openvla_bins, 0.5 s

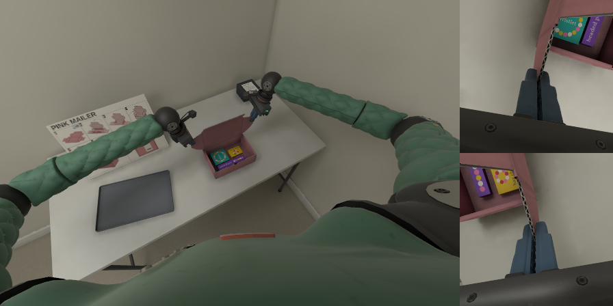R 109 -171 929, -30 57 76, -39 -81 45, 2. L -173 -51 852, 24 33 91, 52 75 -41, 2. Base. Camera 880, 0 -53 -85

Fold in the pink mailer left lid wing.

134 145 119 137 157 195 0 139 141 123 142 92 73 0 128 128 128
